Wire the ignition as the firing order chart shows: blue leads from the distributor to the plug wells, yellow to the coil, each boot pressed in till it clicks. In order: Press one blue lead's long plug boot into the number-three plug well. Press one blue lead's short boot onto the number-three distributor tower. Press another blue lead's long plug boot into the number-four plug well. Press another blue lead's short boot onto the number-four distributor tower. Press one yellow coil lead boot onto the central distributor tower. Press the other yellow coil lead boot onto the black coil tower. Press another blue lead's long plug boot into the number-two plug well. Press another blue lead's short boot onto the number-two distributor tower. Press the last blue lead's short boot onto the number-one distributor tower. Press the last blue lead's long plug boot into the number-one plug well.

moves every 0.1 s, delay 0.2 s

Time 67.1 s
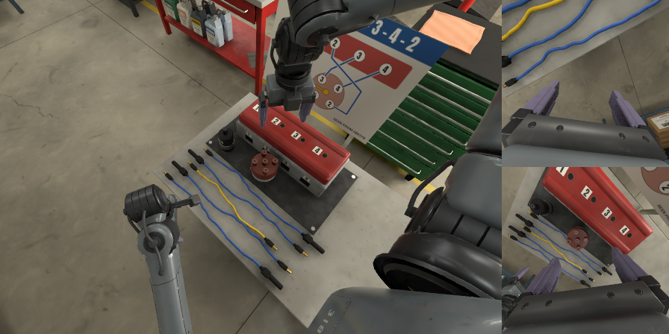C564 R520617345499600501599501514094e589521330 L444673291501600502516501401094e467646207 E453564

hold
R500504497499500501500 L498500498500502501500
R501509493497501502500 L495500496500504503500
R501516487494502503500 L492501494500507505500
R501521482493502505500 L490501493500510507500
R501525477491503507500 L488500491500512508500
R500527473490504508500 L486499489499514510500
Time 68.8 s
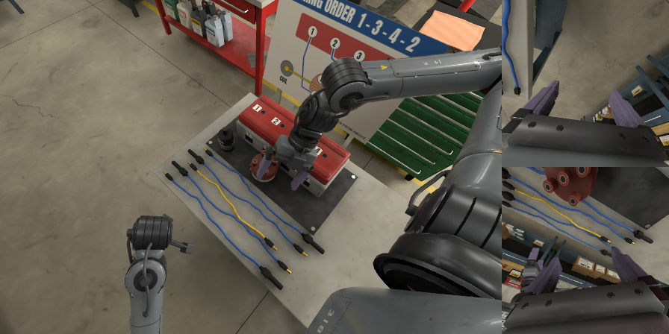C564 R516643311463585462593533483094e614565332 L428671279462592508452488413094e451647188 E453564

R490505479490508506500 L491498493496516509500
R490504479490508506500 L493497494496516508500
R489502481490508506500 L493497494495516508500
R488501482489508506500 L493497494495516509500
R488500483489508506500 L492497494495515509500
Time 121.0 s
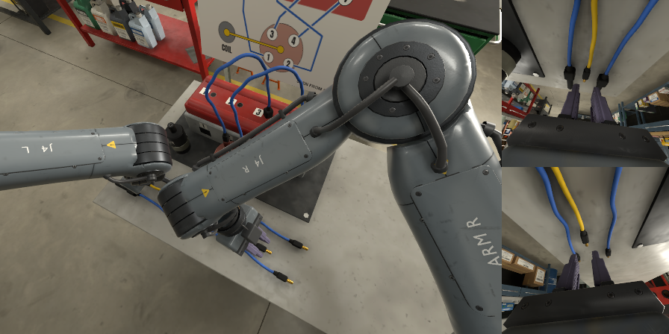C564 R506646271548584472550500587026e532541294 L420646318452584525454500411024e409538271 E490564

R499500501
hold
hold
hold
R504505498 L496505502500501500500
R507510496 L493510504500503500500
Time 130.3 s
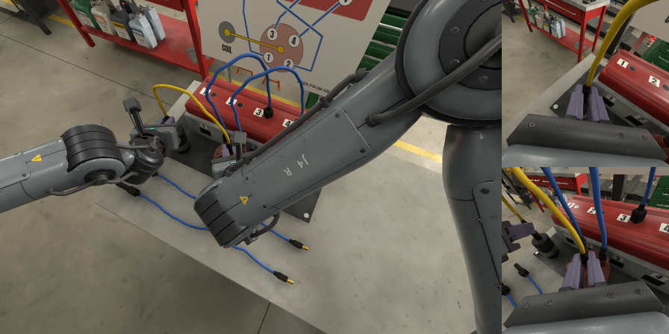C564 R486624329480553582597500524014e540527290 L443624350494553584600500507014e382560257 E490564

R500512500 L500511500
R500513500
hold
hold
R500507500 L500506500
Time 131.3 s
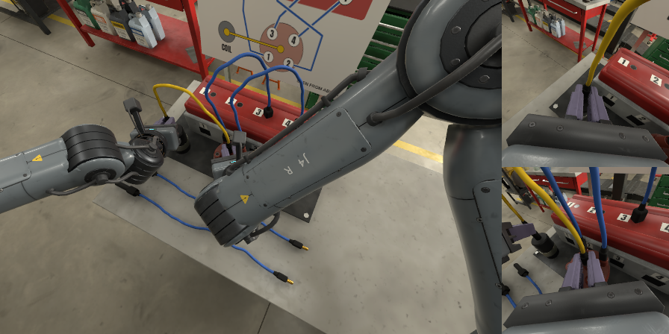C564 R486624329480554582597500524014e540527290 L443624350494554584600500507014e382560257 E490564

R500499500e497497498 L500499500
R500501500500500500510 L500500500500500500510
R500501500500500500506 L500501500500500500506
hold
hold
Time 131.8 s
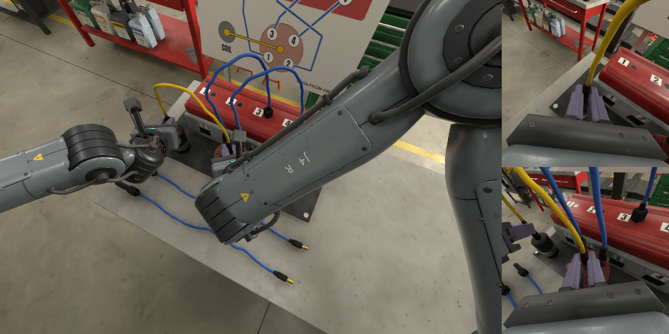C564 R486625329480554582597500524014e540527290 L443625350494555584600500507014e382560257 E490564

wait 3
L500500500
hold
hold
R501495493 L501495493
R503489486 L501490485
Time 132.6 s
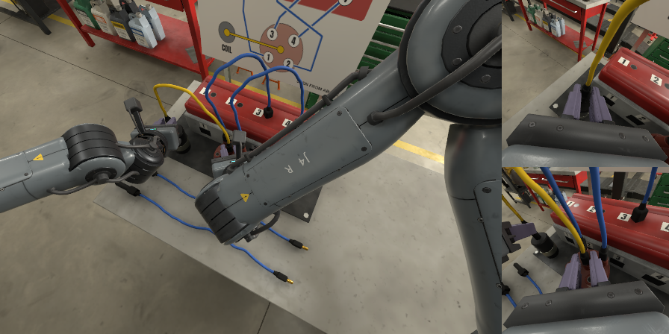C564 R486625329480554582597500524020e540527290 L443625350494555584600500507020e382560257 E490564

R505486480498499499500 L500487480498503500500
R506486479497498497500 L500486479496506501500
R506489481495496494500 L500488482494510502500
R506493483492494493500 L501493486492513503500
R507496485491493492500 L500497489491515503500e490493484
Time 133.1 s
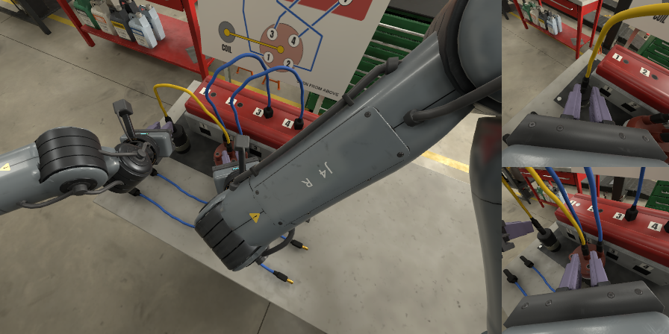C564 R488619320480558579596498526020e542522287 L444619341499558582600501500020e379557252 E490564

R508499487492493492500 L500500491492516503500e491495485
R508501488492493492500 L499502493493517503500e492496486
R507502488491494492500 L499502495493517503500e495498491
R508503490491494491500 L499504496493516504500
R508504490491493491500 L499505496493516504500
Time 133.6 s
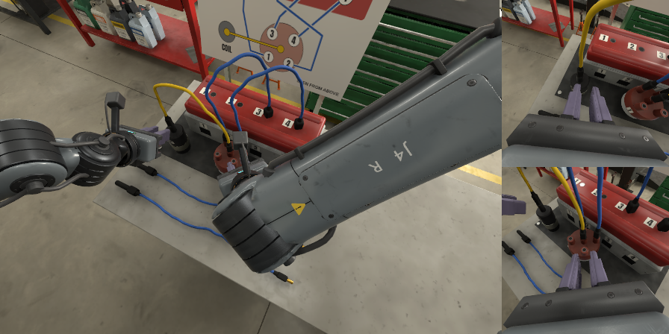C564 R492617312480572566591489539020e554517287 L443618336518570570595505470020e373554243 E490564

R508505490491493491500 L499505497494516504500
R508505490491494491500e509498499 L498505497495517504500
R508505491491494491500e507498498 L498506498495517504500
R508505491491494491500 L498507498495517505500
R508505491491494491500 L499507499496517505500
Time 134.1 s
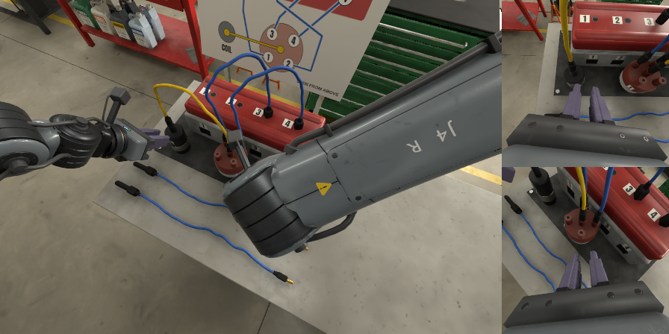C564 R497620307487585551583482553020e562516287 L443620334531579553580508441020e372554242 E490564

R509505490491495491500 L499506499497517505500
R509506490491495491500 L498506498497516506500
R509506491491494491500 L497506498498516507500
R509506491491494490500 L497506499498516507500
R509506490491495490500 L497505499499516508500
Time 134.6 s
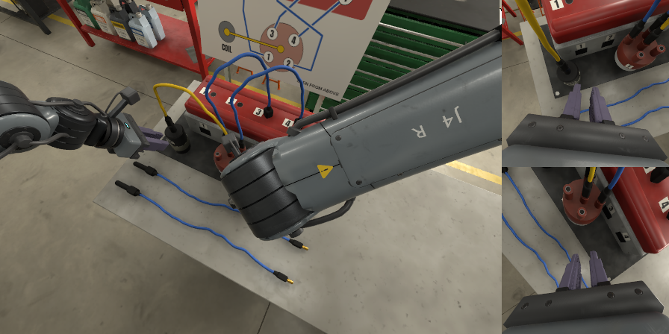C564 R501622301497594534573478565020e564516288 L442624333537585536557510418020e375552246 E490564

R509506490491496490500 L497505498500516509500e512488511
R510506490490496490507 L497506498500516509515
R509506490490496490500 L497506499500515510500
R509506490490496491500 L497506498501514511500
R510506490490496491500 L496505498501513511500
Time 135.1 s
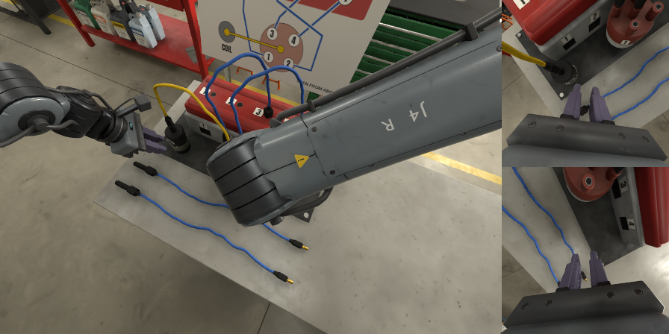C564 R506626296513598517562478575020e560518288 L440627332532591525527516405020e380547251 E490564

R510506490491496491500 L495505497501513512500
R510506490491497491500 L495505497502512513500
R510506490490498491500 L496505497502511514500
R510506489490497491500e485504500 L495505497502511515500
R510506490491497492500 L494505497502510515500
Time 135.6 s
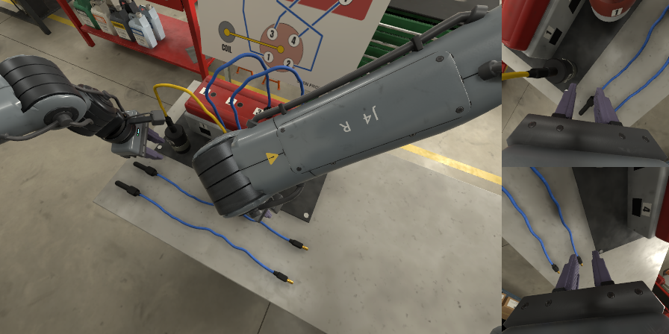C564 R512629290529596501553483583027e555520290 L438630331516596521498522402035e387542256 E490564

R510506489491498492500 L494505497502508516500
R510507489491499492500 L494505496502508516500
R510507490492498493500 L494506496502507516500
R509506490492498494500 L492507495501506517500
R510507490492499494500 L492506496501506518500
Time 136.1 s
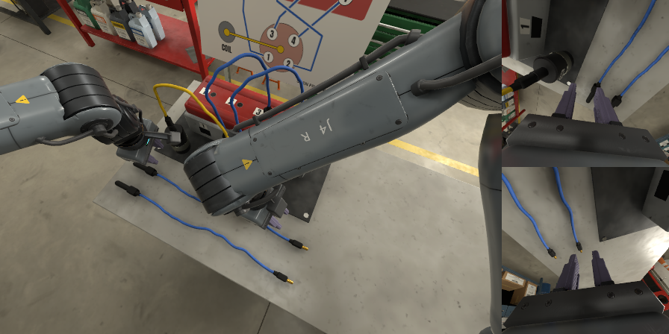C564 R517633284544589486548490587027e547524290 L434633329491597524475521406035e395537261 E490564

R510508490492499494500 L492507496500505518500
R510509490492498494500 L492509495500504517500
R509510490493499495500 L492510495500504517500e531500516
R508511491496500497500 L493510496499503516500
R508511493 L495511498499502514500
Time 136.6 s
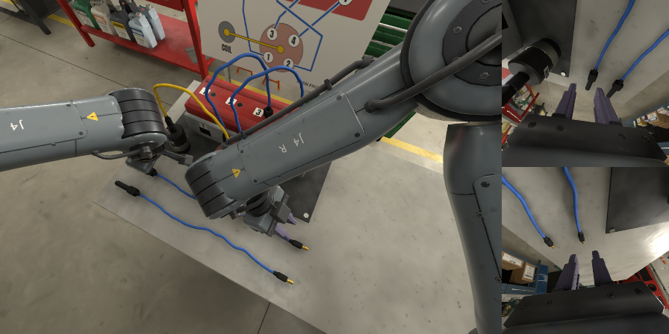C564 R523637279554580475544499590027e542529292 L430637326462589527460511409035e408535268 E490564

R505512495 L496513498499502511500
R503513496 L496512498499501508500
R502511497 L497511498499500504500
R501509499 L499509499
R500505500 L500506500
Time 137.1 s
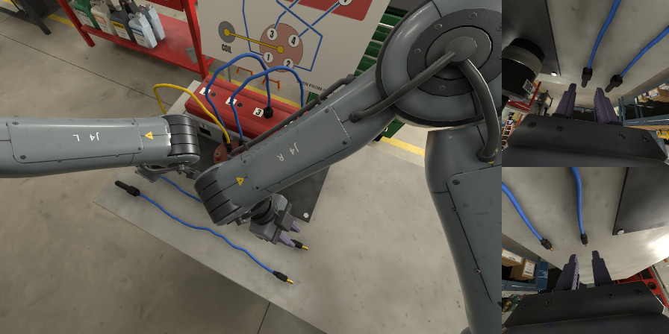C564 R526644276555579473544500590027e541535294 L427644325445579527456500410035e421539276 E490564

L500502500
hold
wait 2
R507503497 L493502503500500501500
R514506495 L488505506
R514513495 L488513506
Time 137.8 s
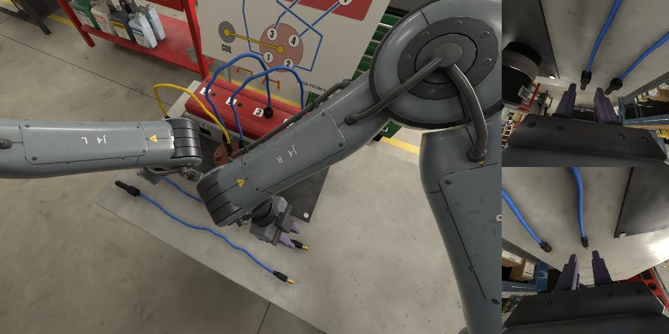C564 R526645275555579473544500590027e541536295 L427646325445579527456500410035e422540276 E490564

R510520496 L491520505
R506522497 L494522503
R502520499 L498519501
R500514500e494508501 L500513500
R500507500 L500508500
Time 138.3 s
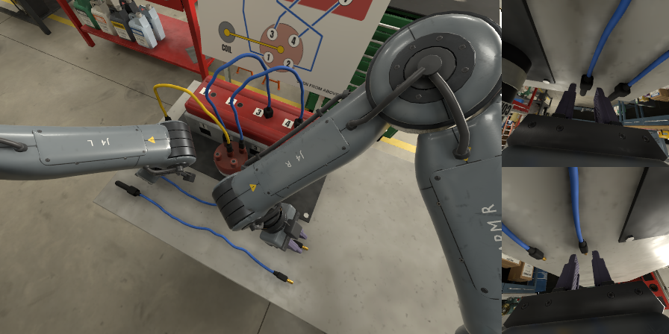C564 R532654273555579473544500590027e543542298 L422653328444579527456499410035e421546278 E490564

R499503500
hold
R500500500
R500500500500500500473 L500500500501500500465
hold
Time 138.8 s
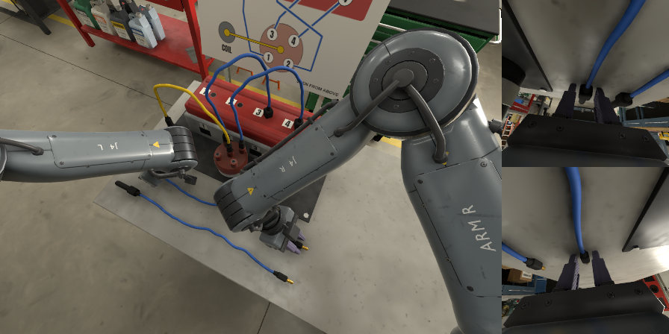C564 R532658273555579473544500590027e541545298 L422658328445579527456500410035e421549279 E490564

hold
hold
hold
hold
hold
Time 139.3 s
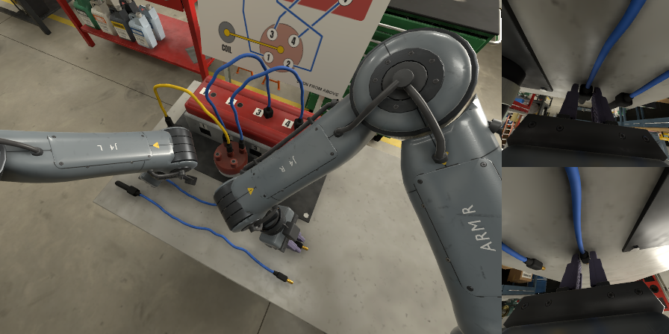C564 R532658273555579473544500590015e541545298 L422658328445578528456500410022e421549279 E490564

hold
hold
R500491500 L500491500
R500482501 L500481501
R498477503 L499474503501500496500
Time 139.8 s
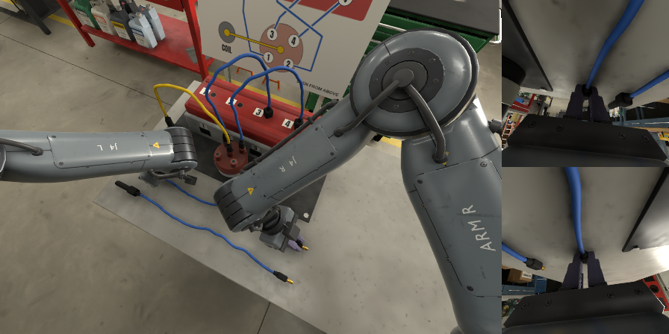C564 R532657273555579473544500590014e541545298 L422657328445578528456500410015e421549279 E490564

R497476503501500501500 L499472503503501492500
R495477503504500503500 L498470505506501488500
R495479504507501505500 L498472506507502485500e451488471
R494481505509502507500 L498473507506502483500e444500467
R493483506510502508500 L497475507506503483500e448506466
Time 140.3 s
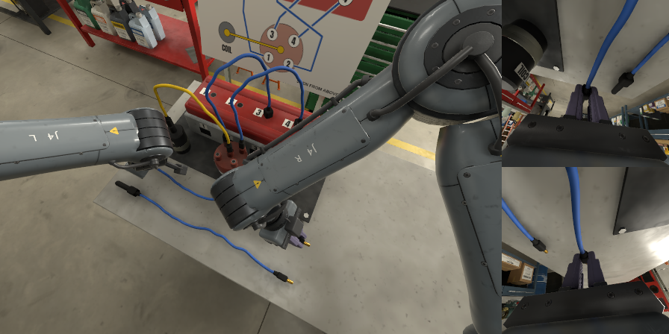C564 R530645274552582477544497590014e546535296 L421642330456583534455512411015e411539272 E490564

R492485506510501508500 L498476508506503483500e456504465
R491487506510501508500 L498477509506503483500
R490487506511501508500 L498477510505504483500
R489487507511502509500 L498476511505505483500
R488487508511502510500 L498476511504505483500
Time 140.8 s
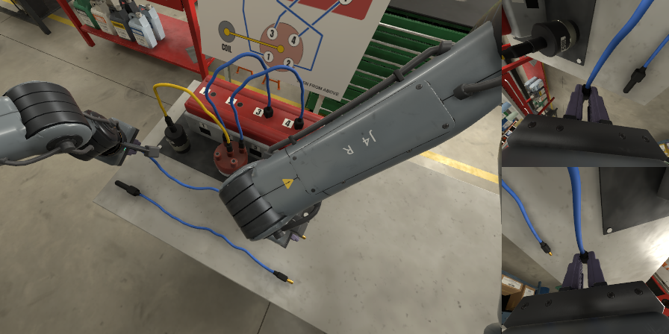C564 R526636278539592492548487587014e555525293 L420628334487588545458536417015e385539254 E490564

R486487508512502510500 L498476511503505482500
R483487508512502511500e507486491 L498475513501506482500
R481486509512502511500 L498474514500506483500
R480486511512503512500 L498473516498505483500e500497498
R479486511512504513500 L499473516496505484500
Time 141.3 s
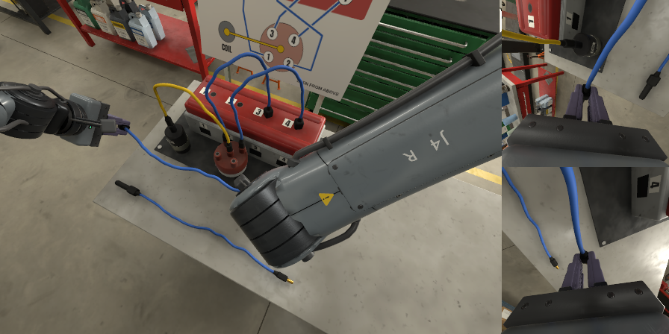C564 R518629282520597512555478581014e561518289 L419615341521585549465553423015e374543240 E490564

R477486511512504513500 L501473516494505485500
R475486511512504513500 L502474517492504485500
R475486512511505513500 L504475517490504486500
R475487513511505513500 L506478516488503487500
R477488514510505513500 L510480516486501488500
